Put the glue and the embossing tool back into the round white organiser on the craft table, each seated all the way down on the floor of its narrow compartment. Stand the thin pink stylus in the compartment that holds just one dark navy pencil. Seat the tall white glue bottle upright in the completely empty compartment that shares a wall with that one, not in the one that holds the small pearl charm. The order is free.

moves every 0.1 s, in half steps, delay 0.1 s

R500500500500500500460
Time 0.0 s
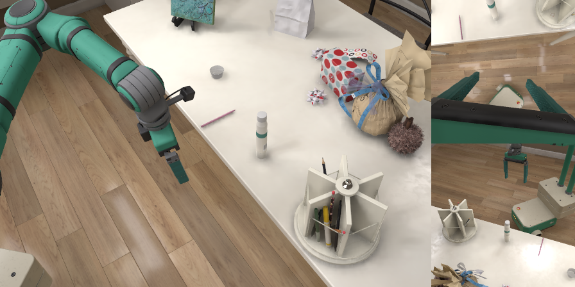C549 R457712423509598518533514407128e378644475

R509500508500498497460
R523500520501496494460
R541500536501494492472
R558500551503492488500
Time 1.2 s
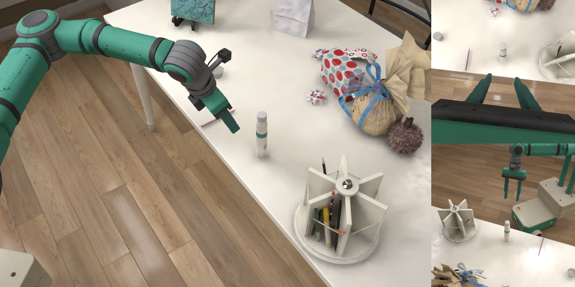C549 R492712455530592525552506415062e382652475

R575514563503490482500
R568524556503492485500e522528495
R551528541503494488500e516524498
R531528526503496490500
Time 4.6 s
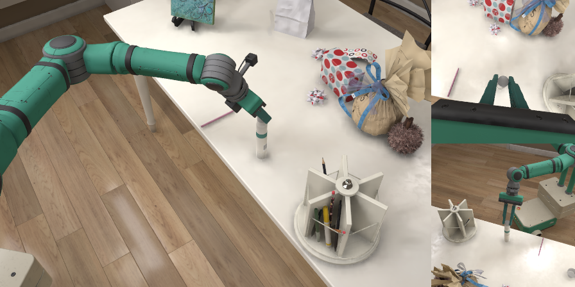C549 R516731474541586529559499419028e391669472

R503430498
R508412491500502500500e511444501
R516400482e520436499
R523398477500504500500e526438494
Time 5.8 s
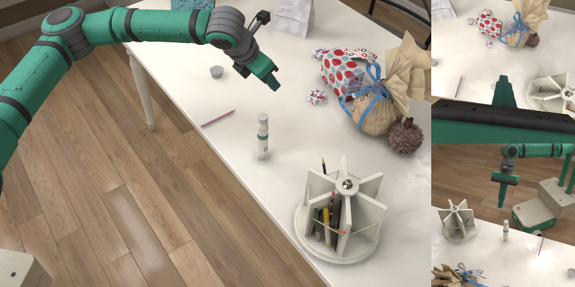C549 R523697467543586527555499416000e399649471

hold
R490514500500500500540
R477532500500498500540
R463552502501496502540
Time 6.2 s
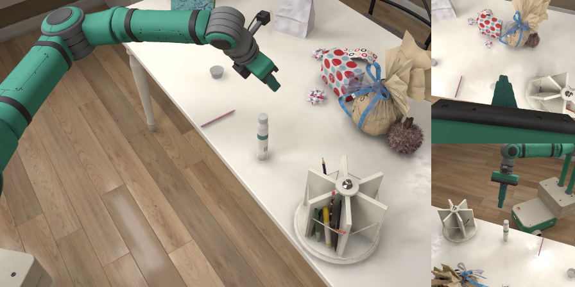C549 R522698467543586527555499416012e399650471

R454564503501496502522
R458572502
R468570502500498500500e469538507
R484558500e486528501
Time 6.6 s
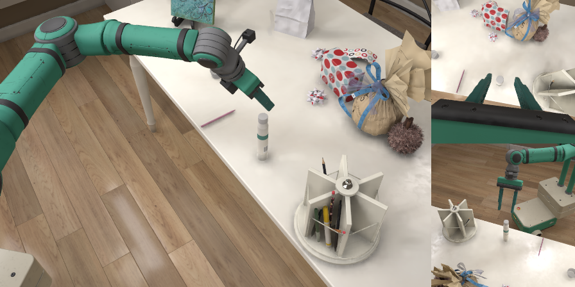C549 R513711468542586529557500418062e390658473

R496540501
R500520500
R498506501
hold
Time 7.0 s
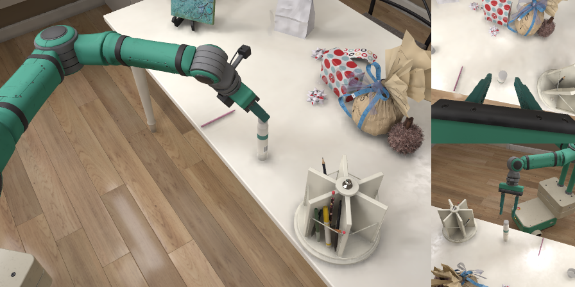C549 R511720468542586529557500418062e389662474

hold
R507512505
R513526510
R518538513
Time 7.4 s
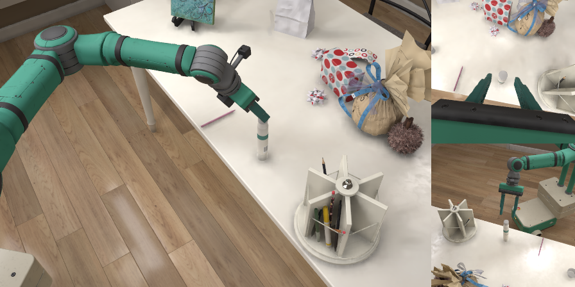C549 R512721469541586529557500418062e389663473

R518538513
R516534513
R513526510500500500500
R508516507
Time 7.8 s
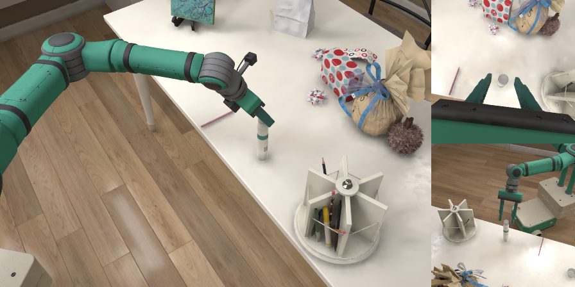C549 R515729471541586529558500418062e391668472

hold
hold
hold
R500500500500500500460
R500500500500500500460
